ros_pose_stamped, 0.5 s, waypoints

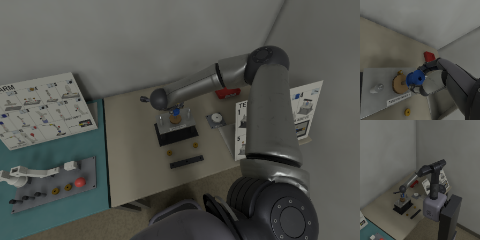R 499 -178 184, 0 0 -100, 57 -82 0, 26, tips 13 18 104, 20 57 106, 5 56 106, -8 34 49. Base. Head -24 57. Camera 114 -30 744, 49 -22 -84, -41 -91 0
pose: {position: {x: 0.4995, y: -0.1779, z: 0.1843}, orientation: {x: -0.955, y: -0.297, z: -0.002, w: 0.001}}
gripper: {position: 0.0255}
thumb: {thumb_x: 0.0127, thumb_y: 0.0183, thumb_z: 0.1045}
index: {index_x: 0.0198, index_y: 0.0566, index_z: 0.1056}
middle: {middle_x: 0.0051, middle_y: 0.0562, middle_z: 0.1057}
ring: {ring_x: -0.0081, ring_y: 0.0338, ring_z: 0.0488}
base: {forward: 0.0000, left: 0.0000, turn_left: 0.000}
head: {pan: -0.419, tilt: 1.002}

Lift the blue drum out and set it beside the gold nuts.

pose: {position: {x: 0.4950, y: -0.1772, z: 0.1914}, orientation: {x: -0.955, y: -0.297, z: -0.001, w: 0.001}}
gripper: {position: 0.0107}
thumb: {thumb_x: 0.0136, thumb_y: 0.0299, thumb_z: 0.1024}
index: {index_x: 0.0188, index_y: 0.0500, index_z: 0.1045}
middle: {middle_x: 0.0051, middle_y: 0.0506, middle_z: 0.1039}
ring: {ring_x: -0.0081, ring_y: 0.0348, ring_z: 0.0478}
base: {forward: -0.0001, left: -0.0001, turn_left: 0.000}
head: {pan: -0.419, tilt: 0.999}
